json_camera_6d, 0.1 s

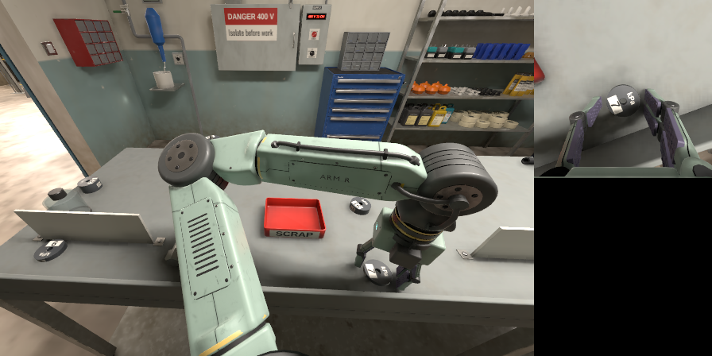R 233 184 409, 4 75 66, 90 26 -35, 67. Base. Camera 417, 0 -80 -60
{"arm": {"position": [0.233, 0.184, 0.409], "rotation": [0.434, -0.613, 0.661, 0.900, 0.260, -0.349], "gripper": 0.067}, "base": [0.000, 0.000, 0.000]}

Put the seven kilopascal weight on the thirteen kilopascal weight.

{"arm": {"position": [0.233, 0.187, 0.411], "rotation": [0.434, -0.613, 0.660, 0.900, 0.260, -0.350], "gripper": 0.064}, "base": [0.000, 0.000, 0.000]}
